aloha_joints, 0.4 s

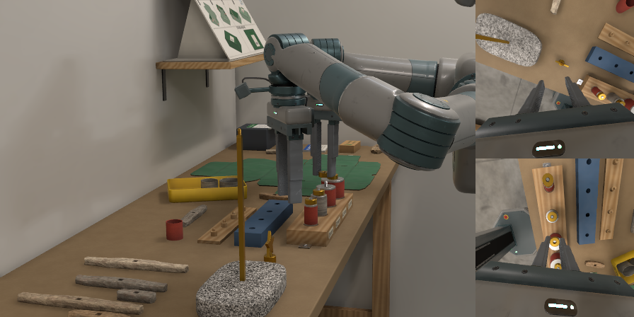R joints 96 -3 -79 107 98 -98 -144, 406 143 918, 1 0 -100, 97 -24 1, 24. L joints 106 83 -84 125 -76 107 -104, 405 462 942, 0 0 -100, 53 -85 0, 55. Torso joints 558. Base. Camera 47 1859 1290, 31 -93 -19, -95 -31 -2
[1.845, 1.447, -1.461, 2.182, -1.318, 1.862, -1.814, 0.43, 1.680, -0.060, -1.381, 1.866, 1.719, -1.715, -2.521, 0.19, 0.558, 0.000, 0.000, 0.000]

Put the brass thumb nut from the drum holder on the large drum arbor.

[1.847, 1.447, -1.459, 2.181, -1.315, 1.865, -1.815, 0.43, 1.674, -0.011, -1.397, 1.917, 1.727, -1.699, -2.520, 0.00, 0.556, 0.000, 0.000, 0.000]
